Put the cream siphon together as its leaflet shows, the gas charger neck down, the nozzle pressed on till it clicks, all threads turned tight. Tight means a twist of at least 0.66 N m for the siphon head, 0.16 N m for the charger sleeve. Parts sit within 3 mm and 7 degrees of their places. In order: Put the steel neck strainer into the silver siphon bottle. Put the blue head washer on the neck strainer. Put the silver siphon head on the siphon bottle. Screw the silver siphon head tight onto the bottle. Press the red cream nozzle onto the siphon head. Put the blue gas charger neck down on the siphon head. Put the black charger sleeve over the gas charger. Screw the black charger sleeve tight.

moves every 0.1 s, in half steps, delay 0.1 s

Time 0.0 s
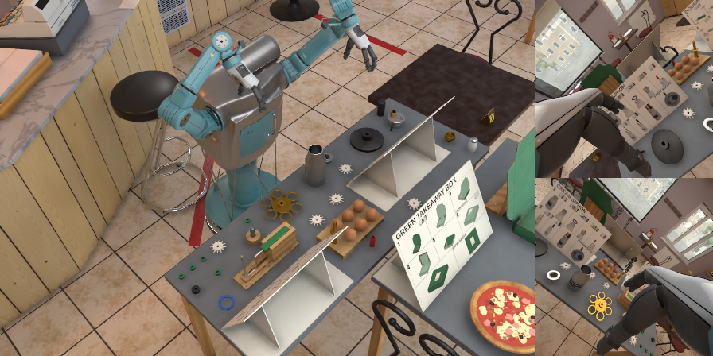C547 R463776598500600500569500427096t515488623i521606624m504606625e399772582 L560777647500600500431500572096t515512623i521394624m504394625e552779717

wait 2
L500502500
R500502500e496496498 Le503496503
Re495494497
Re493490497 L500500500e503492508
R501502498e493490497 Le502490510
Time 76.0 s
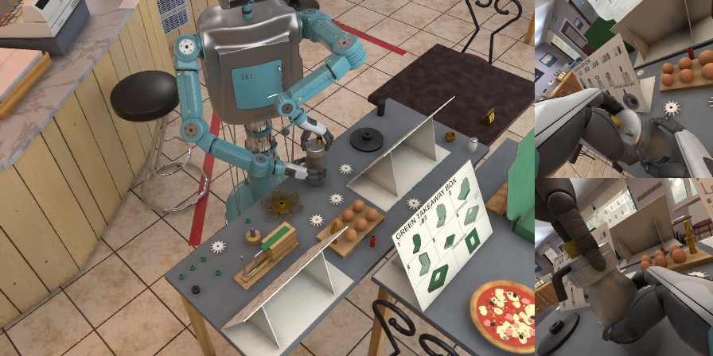C547 R517851589572534560564500423072t515504625i521591626m504591625e405817609 L518827588500600499400500506065t516495624i521415625m504414625e549748622

L499500502501608498500
L501500503501610498500i499511500e561472544
L501500503500612500500
L500502504500612500500e588506567
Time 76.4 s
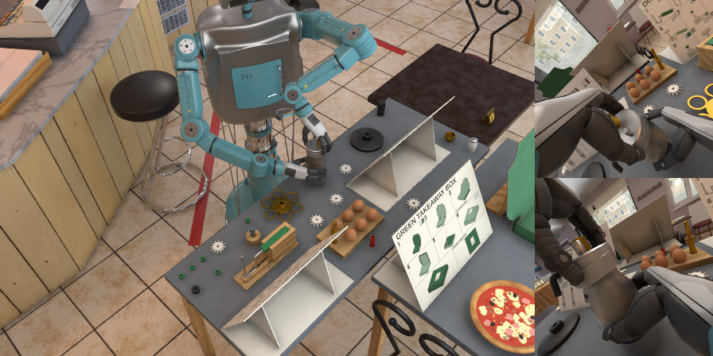C547 R517851589572534560564500423072t515504625i521591626m504591625e405816609 L517827589501600500429501571064t516495624i521416625m504415625e559743628

Re500500500 L500502504500612500500e594528578
L502502505500610500500e586538581
L503502503502610501500
L503502503503604499500t497483499
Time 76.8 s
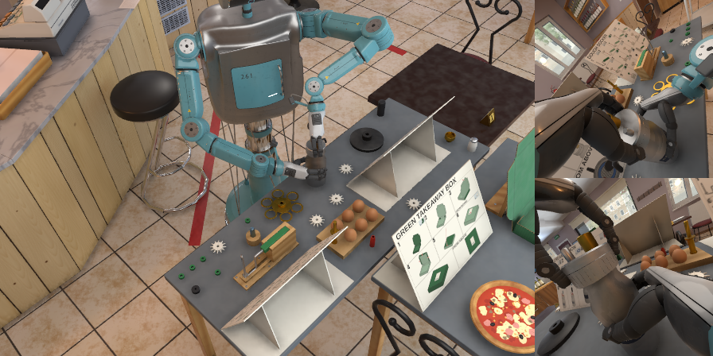C547 R517851589572534560564500423072t515504625i521591626m504591625e405817610 L517827589501600500500500600064t517494624i521415625m504415625e576746643

L504502502500578500500
L502502501499550502500
L502502501502534501500
L502502501503530499500
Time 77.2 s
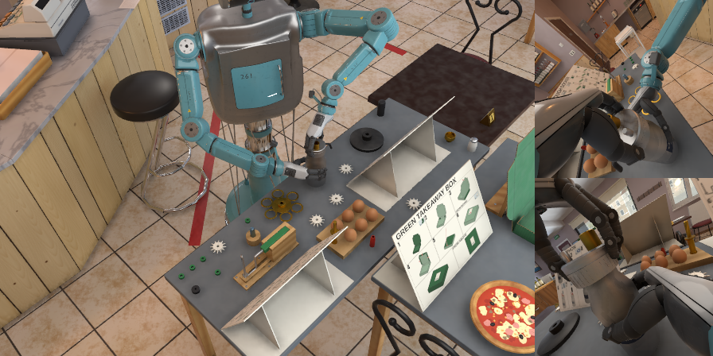C547 R517851589572534560564500423072t515504625i521591626m504591625e405816610 L517827590500600499555501584064t515494624i521415625m504414625e579741649

L503502499503528499500e470456484
L504502500501526498500e479476488
L505502498500526500500
L503502499501534498500
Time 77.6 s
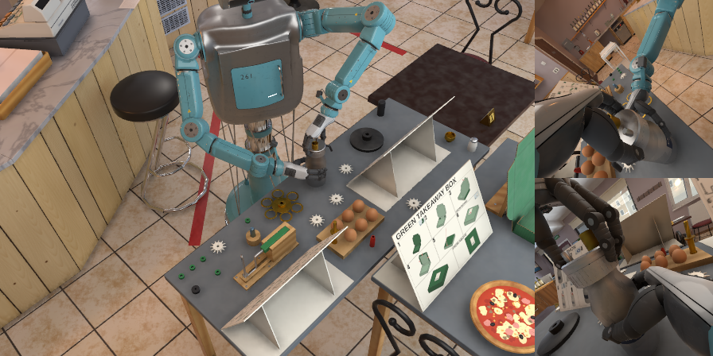C547 R517851589572534560564500423072t515504625i521591626m504591625e405817609 L517827590500600499571500571064t515494624i521415625m504414625e574734646

L503502499503550499500e548600520
L504502500503562499500e536616512
L506502501502572501500
L506502501500588500500
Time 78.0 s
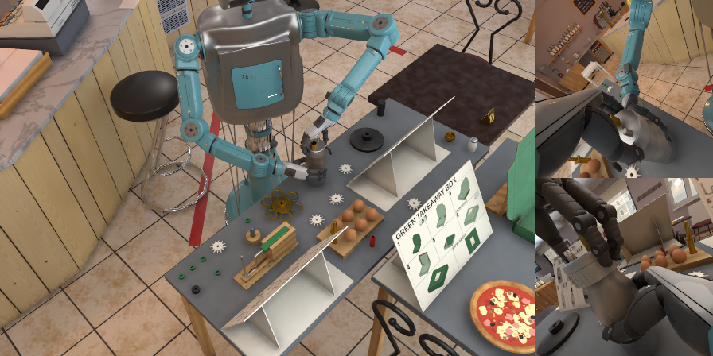C547 R517851589572535560564500423072t515504625i521591626m504591625e405817609 L517827590501600499590499544064t515494624i521415625m504414625e581750649

L504502500501602498500
L503502497503610499500e443530432
L503502497503612499500
L503502497501612498500e422510426
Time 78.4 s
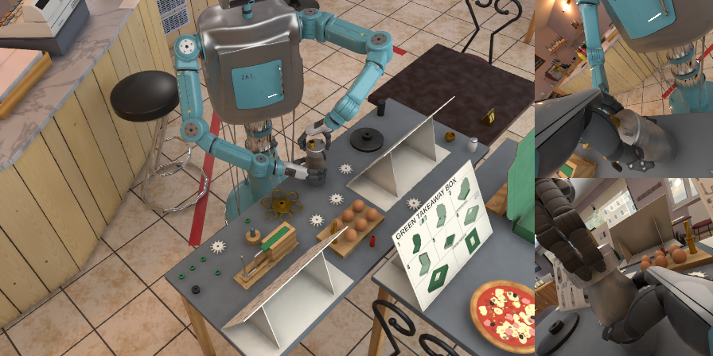C547 R517851589572535560564500423072t515504625i521591626m504591625e405817609 L518827590500600499597500477064t514494624i521415625m504414625e575761640

L503502499501612498500
L501500498502612496500t501484499e415494441
L501500498502610496500e418488449
L499500497499610497500
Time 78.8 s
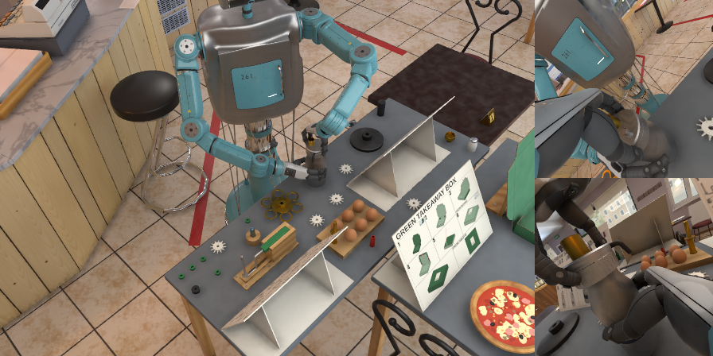C547 R517851589572535560564500423072t515504625i521591626m504591625e405817609 L518827590499600499552500414064t514494624i521415625m504414625e559762626

L499500497499606497500e441488471
L499500497499586497500
L501500498501562498500
L500500500500534500500
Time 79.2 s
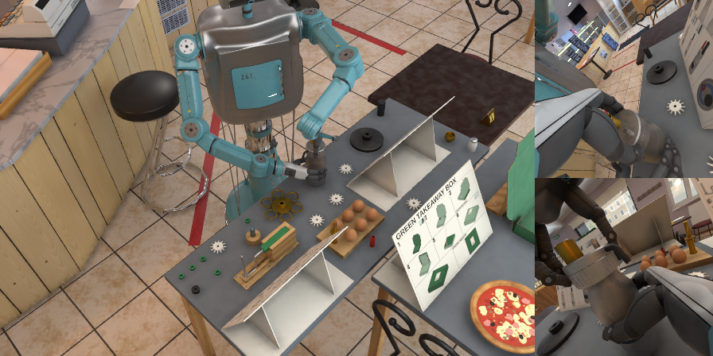C547 R517851589572534560564500423072t515504625i521591626m504591625e405817609 L518827589500600500482500402064t515494624i521415625m504415625e547760620

hold
hold
L500500500500498500500t500488500i500508500m501504500
L500500500500494500500t500497500i500502500m500501500
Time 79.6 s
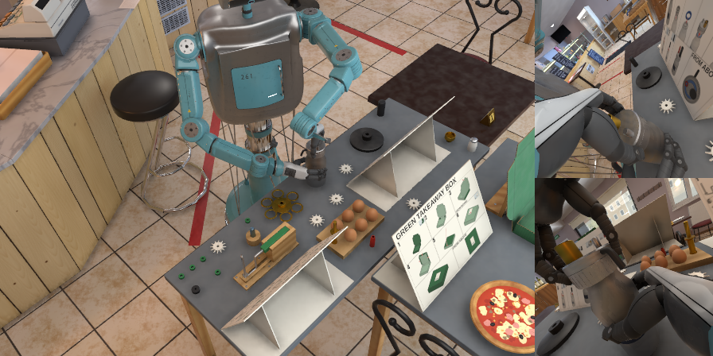C547 R517851589572534560564500423072t515504625i521591626m504591625e405817610 L518827589501600500468500405064t515494624i521416625m504415625e546759620

L500500500500492500500t500501500i500499500m500499500
L500498500499488502500t500501500i500499500m500499500
L500486500499482502500t501501500i500498500m500498500
L500472500500472500500t501502500i500497500m500497500e511484505
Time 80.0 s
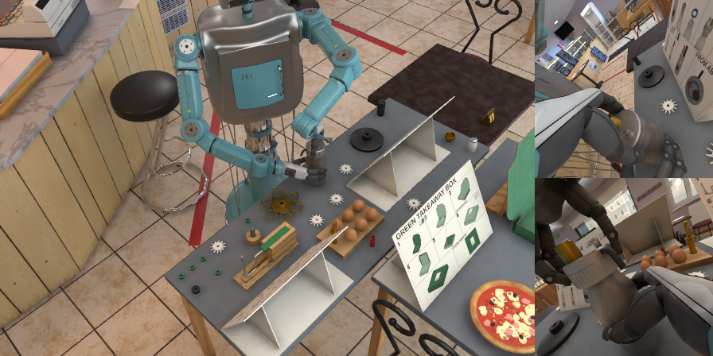C547 R517851589572534560564500423072t515504625i521591626m504591625e405817609 L518827589500600500473500404068t515496624i521414626m504413625e547760620

L500468500500446500500t501506500i500493500m500493500e522486510
L500476500500420500500t500505500i500493500e535490516
L500488500499402502500t500502500
L500496500499392502500i500499500
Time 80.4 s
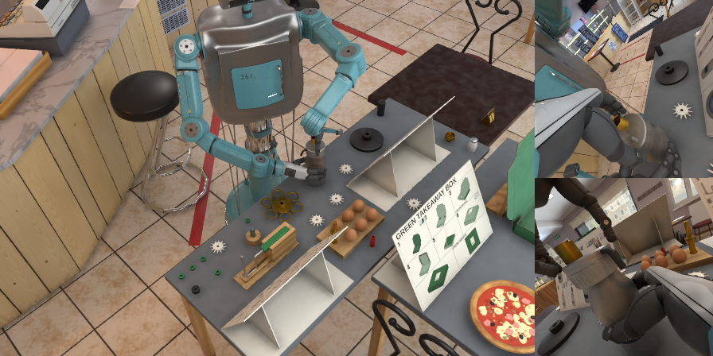C547 R517851589572534560564500423072t515504625i521591626m504591625e405817609 L518822589500600500509500400079t515501624i521408626m504407625e551757622

L500500500499388502500e579502549
L500500500501386503500
L498498499501386503500e581490568
L498500499499386502500
